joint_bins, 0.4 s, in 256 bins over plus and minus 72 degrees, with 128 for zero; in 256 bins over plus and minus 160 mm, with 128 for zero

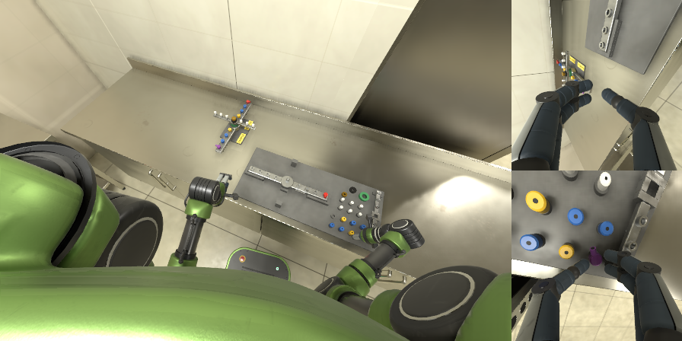R joints 43 -7 98 20 -110 32, 348 -423 55, 18 -19 -97, 26 -94 23, 21, tips 0 -19 145, 12 19 147, -12 18 146. L joints 0 -30 136 0 -96 0, 394 220 212, 77 0 -64, -64 0 -77, 13, tips 0 16 145, 12 -14 146, -12 -14 146. Torso joints 824. Base. Camera 94 15 941, 46 12 -88, 24 -97 0

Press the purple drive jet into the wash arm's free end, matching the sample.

128 128 125 128 132 126 18 128 132 127 128 124 127 128 125 127 128 128 128 128 128 128 27 128 128 128 128 128 128 128 128 128 128 128 128 128
